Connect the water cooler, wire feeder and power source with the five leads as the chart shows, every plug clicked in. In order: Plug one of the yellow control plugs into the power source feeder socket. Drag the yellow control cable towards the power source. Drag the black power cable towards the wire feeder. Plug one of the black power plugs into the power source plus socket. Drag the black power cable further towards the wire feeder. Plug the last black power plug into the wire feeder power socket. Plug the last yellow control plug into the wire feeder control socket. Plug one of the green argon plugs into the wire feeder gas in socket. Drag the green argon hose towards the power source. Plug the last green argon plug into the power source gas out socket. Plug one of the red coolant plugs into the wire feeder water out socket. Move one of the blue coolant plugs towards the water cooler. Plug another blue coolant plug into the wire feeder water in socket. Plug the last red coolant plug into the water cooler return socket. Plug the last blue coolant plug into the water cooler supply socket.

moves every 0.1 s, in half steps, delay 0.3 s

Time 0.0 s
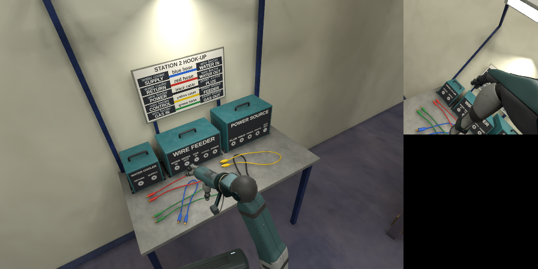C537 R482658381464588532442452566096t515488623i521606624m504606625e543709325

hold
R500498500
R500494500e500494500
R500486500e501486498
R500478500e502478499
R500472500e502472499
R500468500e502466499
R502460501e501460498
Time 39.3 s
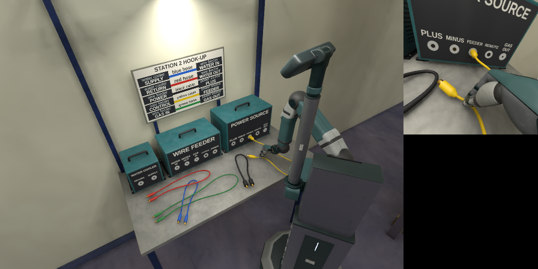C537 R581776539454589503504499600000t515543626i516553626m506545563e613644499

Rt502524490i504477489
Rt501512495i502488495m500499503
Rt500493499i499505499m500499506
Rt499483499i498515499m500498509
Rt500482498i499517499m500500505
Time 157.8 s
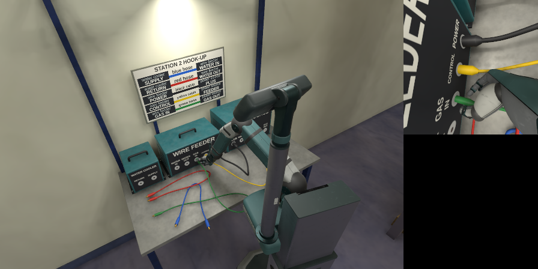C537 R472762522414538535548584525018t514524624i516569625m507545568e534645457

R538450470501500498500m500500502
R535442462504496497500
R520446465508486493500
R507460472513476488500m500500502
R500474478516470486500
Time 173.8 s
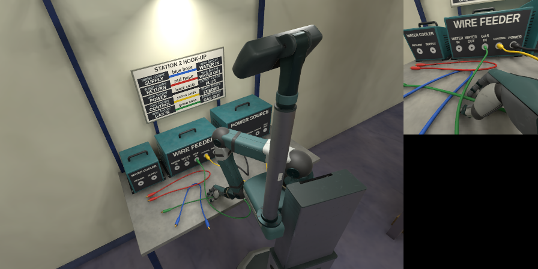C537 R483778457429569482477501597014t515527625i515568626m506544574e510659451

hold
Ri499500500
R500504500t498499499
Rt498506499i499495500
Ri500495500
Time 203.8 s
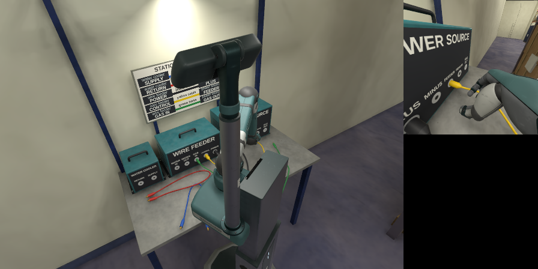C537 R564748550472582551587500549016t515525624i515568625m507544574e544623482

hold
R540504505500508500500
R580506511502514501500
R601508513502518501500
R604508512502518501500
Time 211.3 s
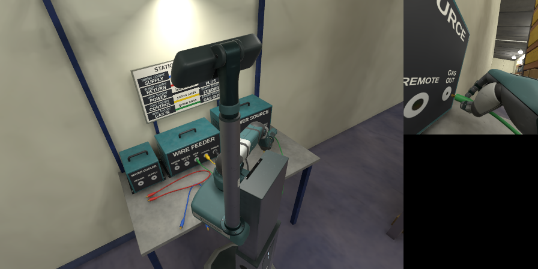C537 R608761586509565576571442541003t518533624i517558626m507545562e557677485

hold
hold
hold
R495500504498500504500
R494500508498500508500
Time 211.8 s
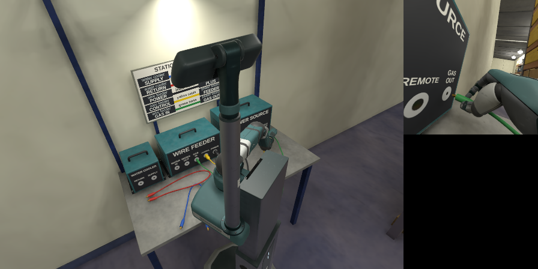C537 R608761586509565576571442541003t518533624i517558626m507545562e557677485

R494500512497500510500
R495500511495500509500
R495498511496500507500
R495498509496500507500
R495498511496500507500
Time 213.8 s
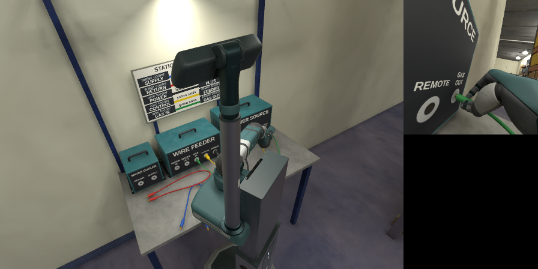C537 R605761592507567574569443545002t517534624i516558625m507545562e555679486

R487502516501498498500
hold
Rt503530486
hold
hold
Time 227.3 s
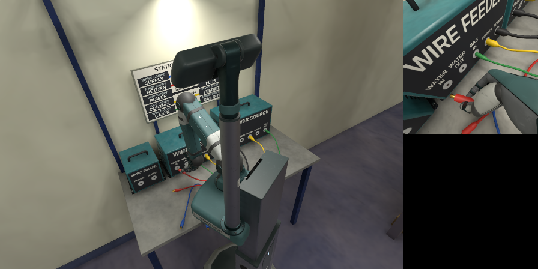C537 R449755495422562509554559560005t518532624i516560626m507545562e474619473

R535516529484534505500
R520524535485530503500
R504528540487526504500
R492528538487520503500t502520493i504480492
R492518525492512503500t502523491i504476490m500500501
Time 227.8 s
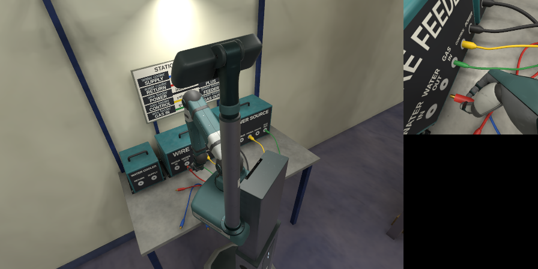C537 R459758502424561524565569532005t518532625i516560626m507545562e480620477

Rt503527489i505473488
Rt503525490i502474488
Rt502517494i500481492m500500499
Rt502516495i503483494
hold
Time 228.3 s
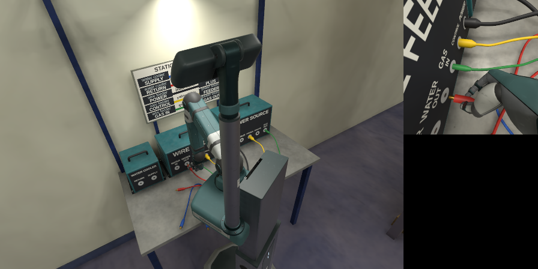C537 R457762507426561528567571521005t518533624i515559626m507545563e479623479

hold
Rm500500501
hold
hold
hold
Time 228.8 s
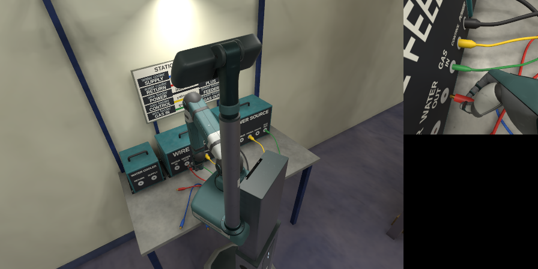C537 R457762507426561528567571521005t518532624i516560626m507545562e479623479

R496500503
R493498505
R494498508
R495500509
R495500509
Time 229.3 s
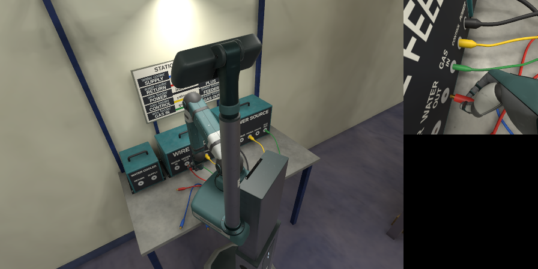C537 R457762508426561528567571521005t518532624i516560626m507545563e479623478

R495500509
R495498511
R495500511
R495500509
Rt502518494i503481493
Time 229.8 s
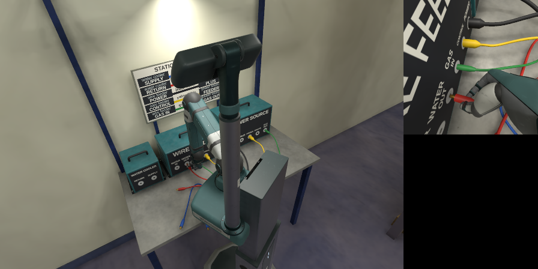C537 R455762510426561528567571521005t518533624i515560626m507545563e479623478

Rt503521492i504478491
Rt504525490i505474489
R498498504500500500500t504529487i506470485
R498498508499494497500t504532485i507467483
R498496513499490493500t504533485i507466482
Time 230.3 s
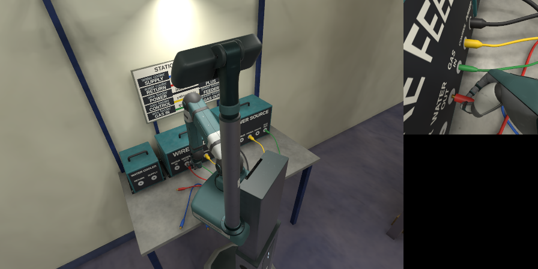C537 R455762511426561528567571521005t518533624i515560626m507545563e479623479

R495496515498492495500
R491496518
R488496519
R487496520
R487496520502498501500
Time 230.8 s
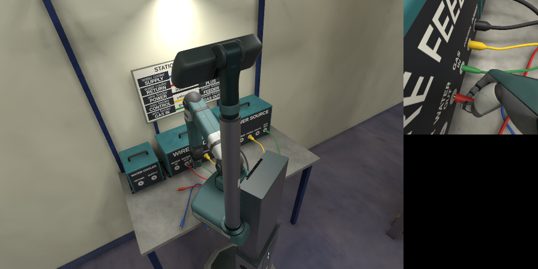C537 R455761512427564523568569524004t517534624i515560626m507545563e480622478

R486496520
hold
hold
Rt507530486
R491498513
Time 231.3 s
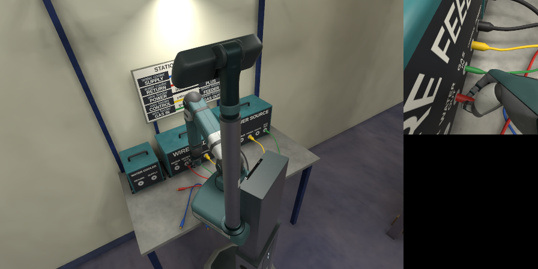C537 R454761514427564522568569524003t516535624i515561626m507546563e480622478

R492498512
R495498506
R498498499
R500498496
R501498494
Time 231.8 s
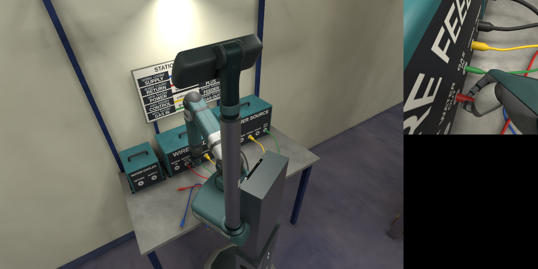C537 R454761514427564522568569524003t517535624i515561626m507546563e480622478

hold
hold
Rt503524490i505472487
Rt501508497i502490497
Rt500499500i500501500
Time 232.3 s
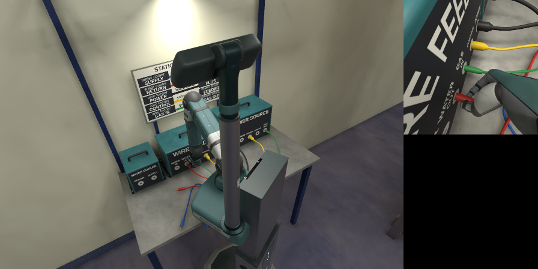C537 R454761513426564523568569525003t519535624i516561626m507546563e479622478

R501498498t500497500i499503500
Rt500495500i499504499
Rt498483500i499515499m500498503
Rt497486500i500515498m500499504
Rt497491500i500510499m500499506
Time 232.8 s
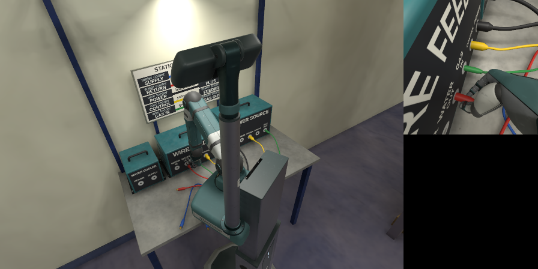C537 R454761513427564523568569525008t519532624i515565626m507546563e480622478

Ri500501500m499500506
Rm499500506
R503498499t499500500i500498500m500500505
R513482496500502500500
R526462489500504500500i500499500
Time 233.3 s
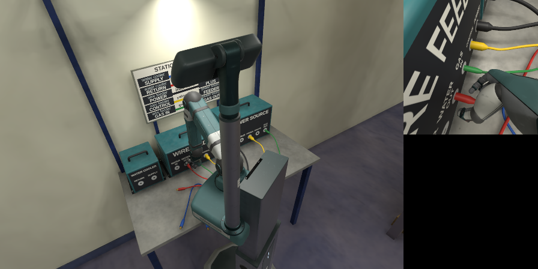C537 R454761513427564523568569525027t516519624i515577625m506544571e480622478

R532444476
R530436468501496498500
R512448477504482493500
R496468491505470489500
R487488503506466488500
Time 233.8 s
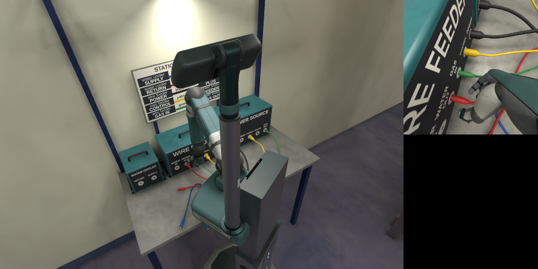C537 R460751509427564524569569525026t515519624i515575625m507544574e485611473

R485498508506466488500
R485500503506464488500
R488500501506464488500
R492500498506464488500
R493500496506464488500
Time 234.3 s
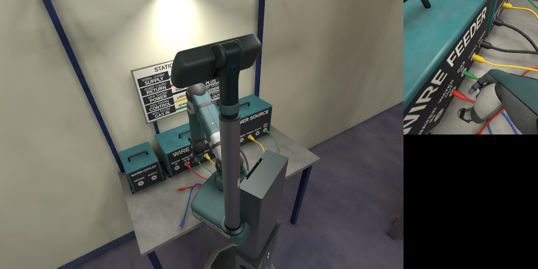C537 R458747508430571507565560548026t515519624i515575625m507544574e486608470

R494500495506464488500
R496500491506466488500
R497500489506466488500
R498500490508464488500
R499500488508464488500
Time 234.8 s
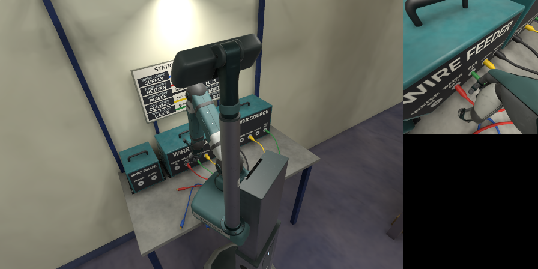C537 R457747506439579490552549570026t515519624i515575625m507544574e485608470

R499500488506464488500
R500498487506464488500
R500498487506466488500
R501500485506466488500
R498500486506464488500
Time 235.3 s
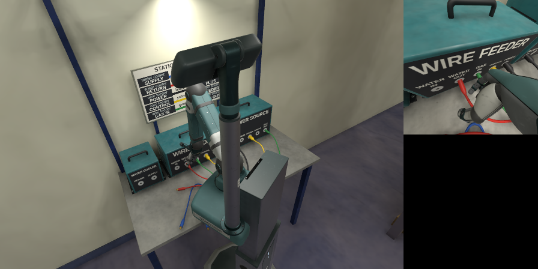C537 R457747503454586478531539587026t515519624i515575625m507544574e485607469

R498500486506464488500
R499498484506464488500
R499498484508464488500
R499500484508466488500
R499502484506466488500
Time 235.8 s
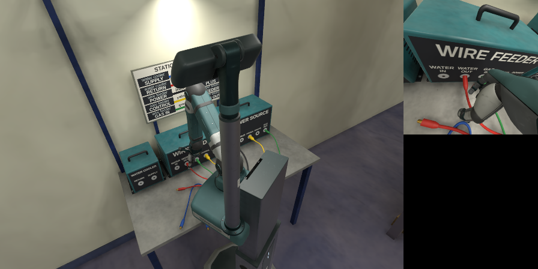C537 R458748498472592471506531595026t515519624i515575625m507544574e485606468

R501500485506466488500
R501500485506464488500
R500500482506464488500
R500500482506464488500
R499500484508466488500
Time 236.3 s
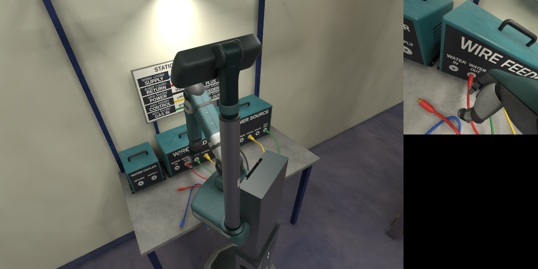C537 R459748495492596472478526594026t515519624i515575625m507544574e484605466

R499500484507466490500
R500500482508464488500
R500500482508464488500
R500500482506464488500
R500500482505466489500
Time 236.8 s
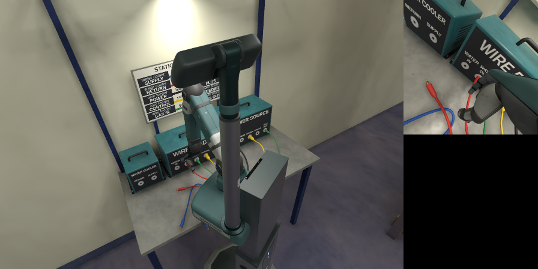C537 R460748490510597479451523584026t515519624i515575625m507544574e482604464

R500502482507468490500
R499502488505478494500
hold
hold
hold
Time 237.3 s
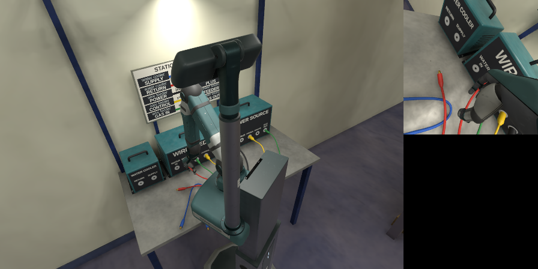C537 R461748487523597490431524569026t515519624i515575625m507544574e480603462

B498500503
B491500513
B481500528
B472499544
B464498557
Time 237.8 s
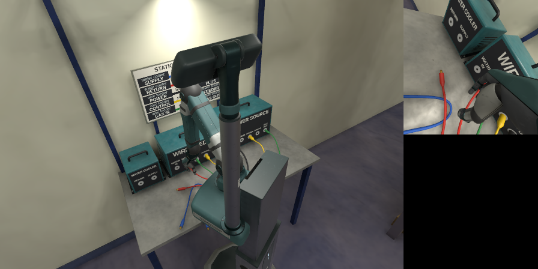C537 R461748485523597490430524568026t515519624i515575625m507544574e481603461

R499498497 B457497566
B452497571
B450497574
B450497576
B452497574
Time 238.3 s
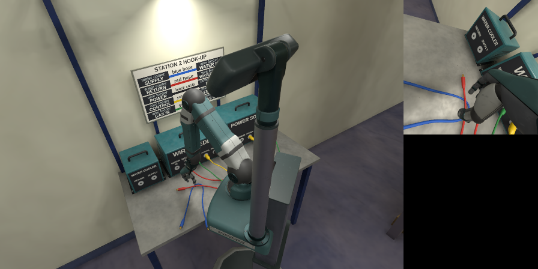C537 R462748460525597495418524552026t515519624i515575625m507544574e486603440

B456497568
B461498558
B469498545
B479499531
R497502502 B489499516
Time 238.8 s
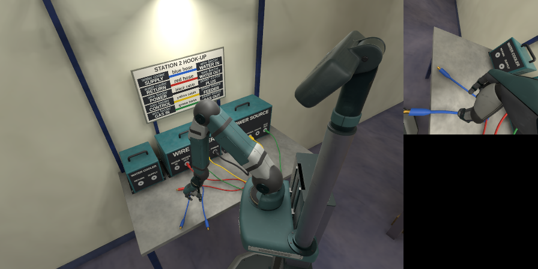C537 R471748429525597501407524530026t515519624i515575625m507544574e499603416

R498502504
hold
hold
hold
B500500500 E497500
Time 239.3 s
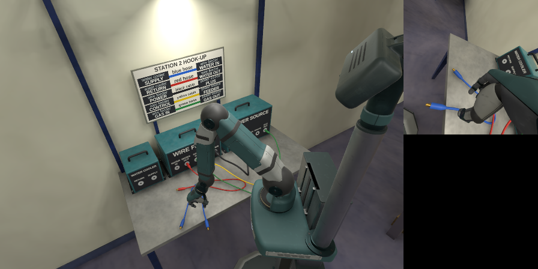C537 R474748423525597503406524524026t515519624i515575625m507544574e503603412

E478500
E448500
E417500
E399500
E402500
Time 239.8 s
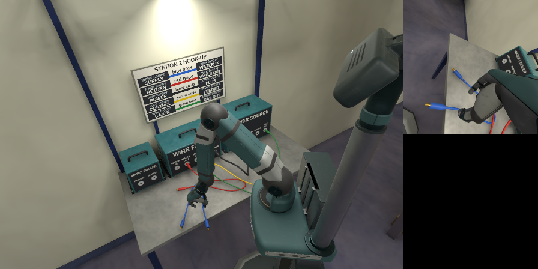C537 R474748423525597503406524524026t515519624i515575625m507544574e503603412

E427500
hold
hold
hold
hold
